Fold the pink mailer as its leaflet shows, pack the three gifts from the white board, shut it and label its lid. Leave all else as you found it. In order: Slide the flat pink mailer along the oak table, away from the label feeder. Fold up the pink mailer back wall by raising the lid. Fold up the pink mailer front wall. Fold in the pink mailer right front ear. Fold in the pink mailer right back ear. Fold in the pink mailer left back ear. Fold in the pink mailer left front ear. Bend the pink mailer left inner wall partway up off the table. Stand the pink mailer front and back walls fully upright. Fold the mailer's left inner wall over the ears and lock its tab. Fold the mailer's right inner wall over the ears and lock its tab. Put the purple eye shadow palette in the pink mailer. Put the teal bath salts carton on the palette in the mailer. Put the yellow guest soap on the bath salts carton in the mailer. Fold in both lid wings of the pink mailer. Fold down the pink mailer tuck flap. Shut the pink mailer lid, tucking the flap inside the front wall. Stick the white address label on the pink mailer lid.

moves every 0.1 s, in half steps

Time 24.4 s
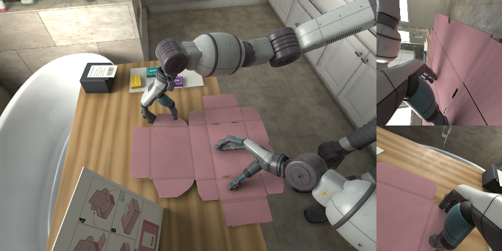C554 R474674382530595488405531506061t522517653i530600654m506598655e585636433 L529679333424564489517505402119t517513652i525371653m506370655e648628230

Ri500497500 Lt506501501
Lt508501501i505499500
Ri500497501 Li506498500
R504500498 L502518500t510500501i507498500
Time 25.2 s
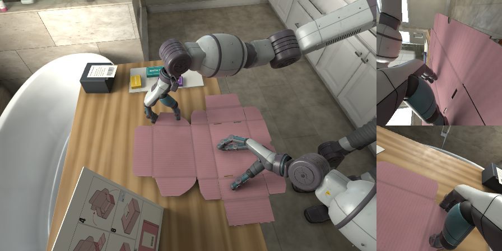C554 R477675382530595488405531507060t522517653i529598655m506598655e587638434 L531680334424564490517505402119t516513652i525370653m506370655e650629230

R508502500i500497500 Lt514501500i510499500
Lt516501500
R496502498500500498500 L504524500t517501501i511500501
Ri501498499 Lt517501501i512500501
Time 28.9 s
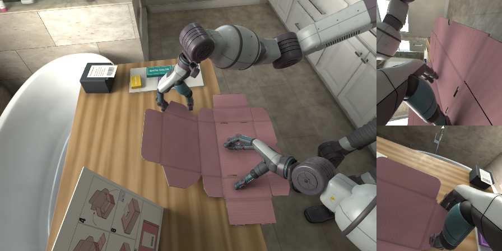C554 R489660384520597487403522512061t522517653i530600654m506598655e594647443 L535678334423564497507504400119t522514652i530369653m506370655e649620226

R570414504503500516500i499495500e520514541 Li507505501
R580422504503500516500i499495500 Li507506502
R590434505503500516500 Lt513497501i506509503
R598446503503500514500 Li506510503
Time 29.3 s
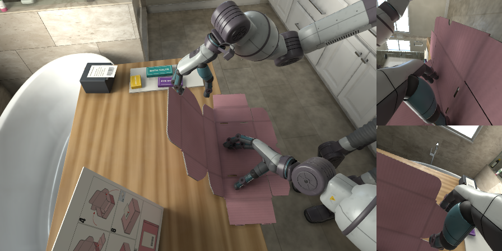C554 R505644385507599488401509513060t522517653i529597654m506598655e599651451 L535678334423564497507505400119t522515652i530370653m506370655e649620226

R604460506503498512500 Lt513496501i506511503
R608472506503500512500 Li506512504
R610488506501500514500i500499500 Lt513495502i505514504
R612502504501500514500e556538539 Lt513494502i505515504
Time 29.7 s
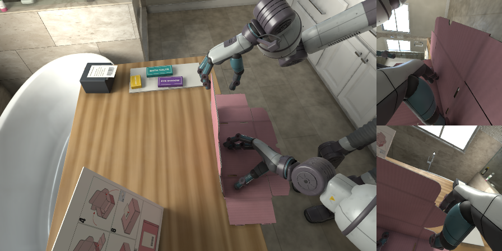C554 R526637386495599490401497513060t522517653i529596654m506598655e608658458 L535678334423564498507505400119t522516651i530371654m506370655e649620226

R612518504503500512500e562538543
R608530504503500512500i500500501e568538544 Lt513493502i505514503
R604544502503500512500i500501501e580540544
R598558503503500512500e589540549 Lt512492503i505515504
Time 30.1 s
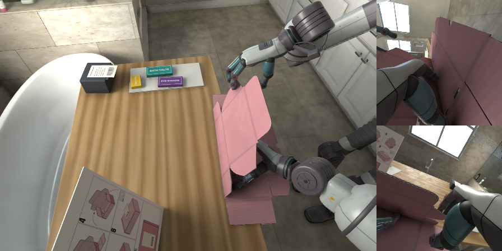C554 R549641387484598491402486513060t522517653i529597655m506599655e623666468 L535678335423564498507505400119t522516651i530372654m506370655e648620226

R574550502503500510500 Lt512491503i505516504
R538532500i501500500
R486498497500500496500i501500499
R440470497499500488500 Lt512491503m497499500
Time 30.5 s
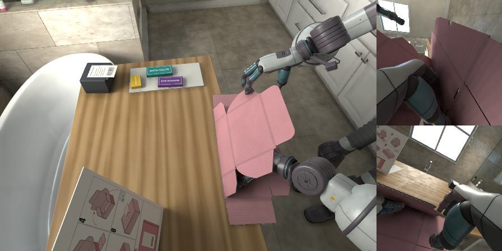C554 R558647388480598492403481512061t522517653i530598655m506599655e632669472 L535678335423563498507505400119t522515651i529373654m508370655e649620226

R410454495499500484500m500499499
R398456494497500484500
R392468494497500484500e422458460 Lt512491503
R390478494497500484500i499501500 Lt512490503
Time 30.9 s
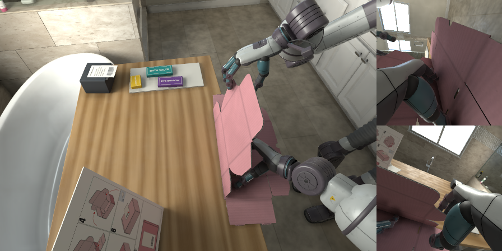C554 R540638387491599491401492513060t522517653i530598654m506598654e616662463 L535678335423564498507505400119t522515652i530373654m505369655e649621226

R386490496499500486500 Lm501500500
R386504494497500486500m499499501
R388518494497500486500 Lt511490503
R390530494497500486500m500499501
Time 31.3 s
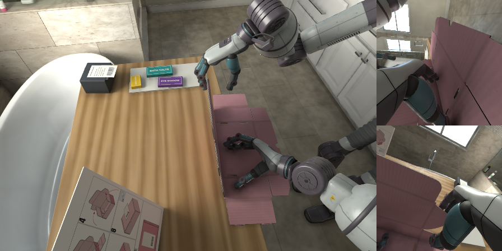C554 R519638386502599489401504512061t522517653i529598654m505598655e604654455 L535678335423564498507505400119t522515652i530373654m506369655e649621226

R394544496499500486500m501500500 L494526496497498490500
R398556496499500486500 L492524496495498474500
R417554515499500490500 L488524493496498462500e438432507
R447540553e500492528 L488524493496498458500e433428512
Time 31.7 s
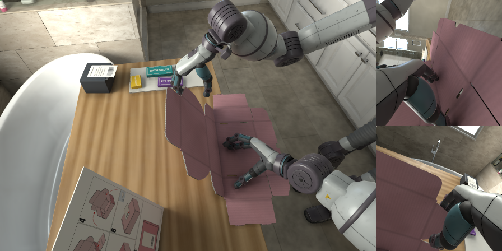C554 R501646386513598488402515512060t522517653i529598654m506598655e597649449 L534678335431573498508505400119t522514652i529373654m506369655e643613226

R479520583e517502557 L488524493496498458500
R505504592e528508568 L488522493496498458500
R528500574498496506500t500504500i500497500m500496500 L486522493496498456500
R545506547495486514500t500505500i500495500m500495500 L484522493496498456500
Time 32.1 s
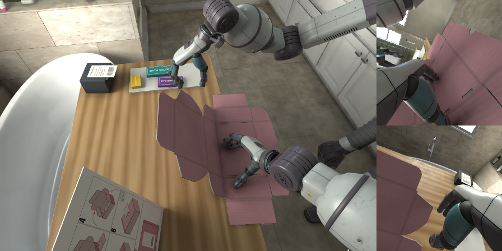C554 R501648402512599488401513511060t522518653i529598654m506597655e602650461 L533678335453588499509503400119t524513652i531373654m506369655e632602229

R557512523493478522500m500495500 L478524495496498458500t508492502
R557512515491474526500t499504500i500495500m500495500 L470524494494496460500
R553508515489472525500t499504500i500496500m500496500 L462524496496494468500t505492502i502515503
R549510515489472525500i500496500 L454526497495492482500t503493502i500515503e458498538
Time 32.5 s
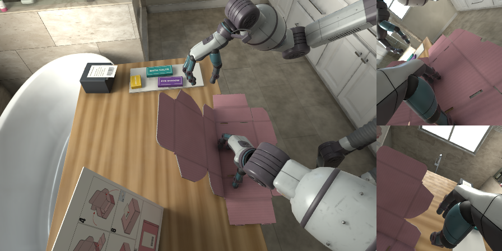C554 R512649406497598483400496494048t521523653i529592654m506591655e617659473 L530678335477597500511502401119t530512653i537374655m506369655e623602236

R549512515489472525500t500499500i501500500m499500500 L450526497494490494500
R551514513489472525500t501507499i500496499m500497499 L448526497492488500500t497494502i497513503
R553512513489472525500t500501500i500499500m500499500 L458526496492490502500t495494501i496513503
R553514511489472525500t500503500 Lt493494501i495512503
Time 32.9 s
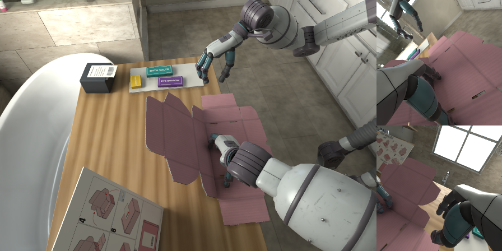C554 R523650408484595474406477476041t522527653i530589654m506588654e635665485 L522678335481598499516502401118t529511653i537376655m506369655e618601241

R554516505486470527500t500509499i500494500m500497500 L488526495t492496500i494512502
R554518497486470527500t500500501i500500501m500501500 L492526496t493496500i494512502
R555520491489472525500t500498500i500501500 Lt494497500i494511502
R553522485489472525500 Lt496498500i494510502
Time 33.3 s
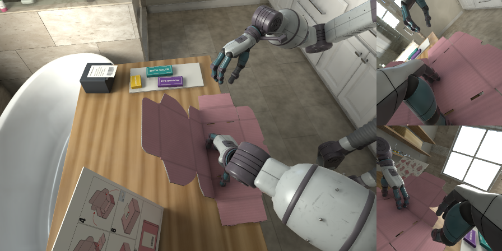C554 R534652408473588462419458460039t521529653i530588655m506589654e654667494 L521678335480598499516503401116t522509652i533377655m506369655e618602241

R549524479489472525500 Lt497499500i494510502
R549524477489470525500 Li494510502
R549522475489470525500
R549524477489472525500 Lt500499500i497508501
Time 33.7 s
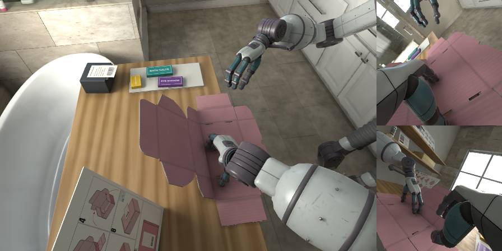C554 R545655403466579450438441449043t521526653i530589654m506590654e668665502 L521678335480598499516502401115t519509652i527377656m506369655e618602241

R549526477489472525500 Lt501499500i499507501
R549526479489472525500 Lt502499500i500506501
R547526481489470525500e545520484 Li500506501
R549526479489470525500 Lt503499500i501506501
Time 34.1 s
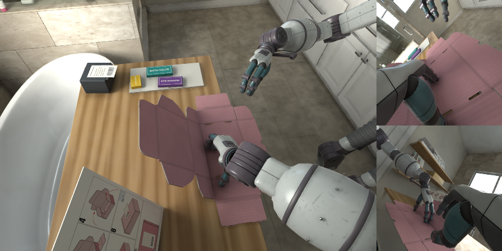C554 R556659398463568437460427444043t521526653i530589654m506590654e677663506 L521678335479598499516502401116t520509652i527377655m506369655e618602241

R549526477489470525500
R551526477489470525500 Lt503499501i501507502
R539520482491476520500 Lt503499500
R519512491493486510500 Li501509502
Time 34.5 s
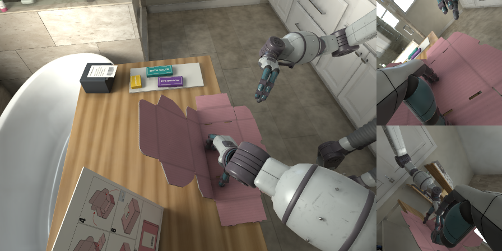C554 R566662394464557426484418445043t521526653i530589654m506590654e686674493 L520678335479598498516502401116t521509652i529376655m506369655e618602241

R502506496498494502500 Lt504500500
hold
hold
Li500510502
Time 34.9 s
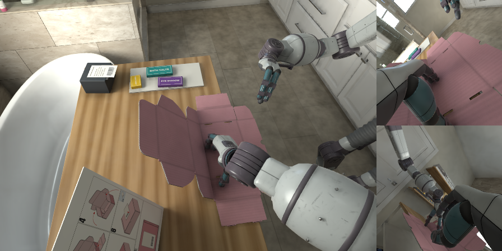C554 R567662393466556424487417445043t521526653i530589654m506590654e687675492 L520678335479598499516502401116t521510652i529377655m506369655e618602241

hold
Lt504499500i501511502
R496504498
Li501512503
Li500511503
R496502500 Li500512503
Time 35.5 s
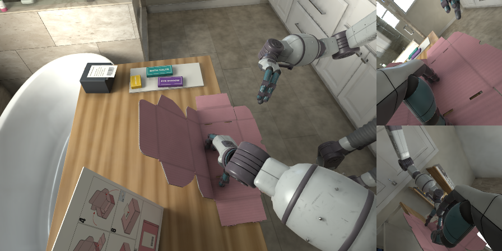C554 R567663393466556424487417445043t521526653i530589654m506590654e686675491 L520678335479598498517502401116t522510652i530377656m506369655e618602241

Li500511502
Li501510502
Li501508502
Li501508502
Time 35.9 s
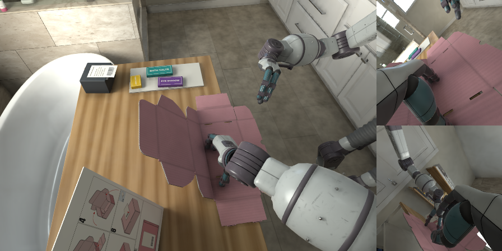C554 R567663393466556424487417445043t521526653i530589654m506590654e686675491 L520678335479598498517502401116t522510652i530377656m506369655e618602241

hold
Li501507501
Li501505501
Li501504501
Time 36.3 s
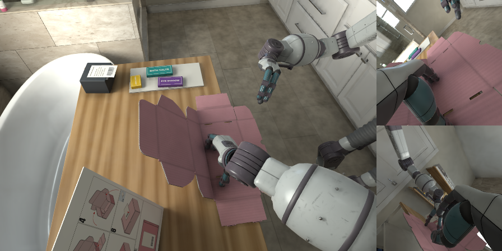C554 R567663393466556424487417445043t521526653i530589654m506590654e686675491 L520678335479598498517502401116t522509652i530376655m506369655e618602241

Li501505501
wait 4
Li500506501
Li500507502
Li500508502
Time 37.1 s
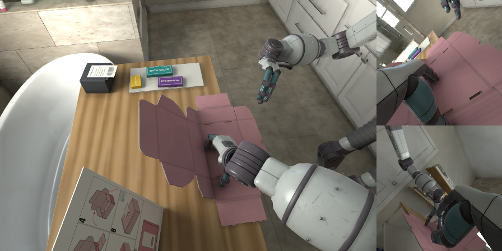C554 R567663393466556424487417445043t521526653i530589654m506590654e686675491 L520678335479598498517502401116t522509652i530376655m506369655e618601241

Li500509502
R496504498 Li501508502
R499528482
R500558460
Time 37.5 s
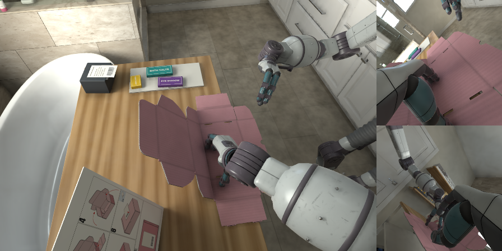C554 R567666391466556424487417445043t521526653i530589654m506590654e686675490 L520678335479598498517502401116t522510652i530376655m506369655e618601241

R503580444e511526455
R501580440
R493576438502502500500
R482568433 Li500507501
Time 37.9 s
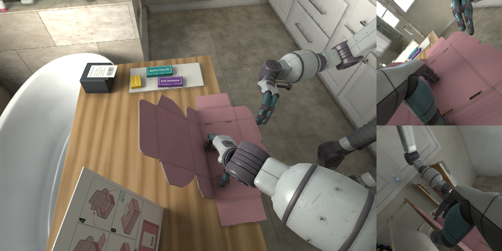C554 R567681379465555424487417445043t521526653i530589654m506590654e688681480 L520678335479598498517502401116t522509652i530376655m506369655e618601241

R462546430
R444522433
R456478456 Lt502499500i501508502
R489442481
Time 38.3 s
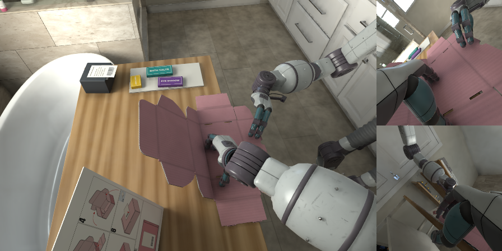C554 R559682367465556425487417445043t521526653i530589654m506590654e679685470 L520678335479598498517502401116t523509651i530376655m506369655e618601241

R498420498504500498500e467476548
R482418495508500494500t500501500 Li500509502
R451428489514500493500 Li500510502
R429446484521500489500t499504500 Li501510502
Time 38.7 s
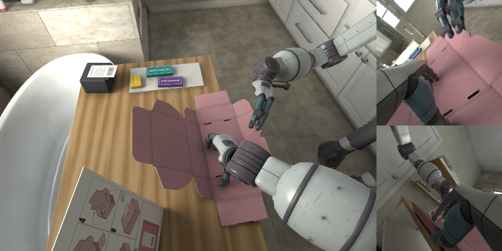C554 R555667366467562429483422439046t523523653i530589654m506590654e668679480 L520677335479598498517502401116t522510651i528376655m506369655e618601241

R413468481521500489500 Li502510502
R407486483516500493500t496506499
R433498486510500497500t495508499 Li503511503
Rt494510499 Li504511503
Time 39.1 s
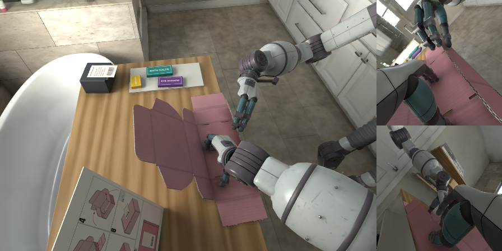C554 R541664364471571436479430432045t525524654i530589654m506590654e648673481 L520678335479598498518502402116t523510651i527377655m506369655e618601241

R512502501498500502500t493510499
R546504509494500504500t493507499 Li505510502
R565512514490500505500 Li506509502
R567522514483500509500
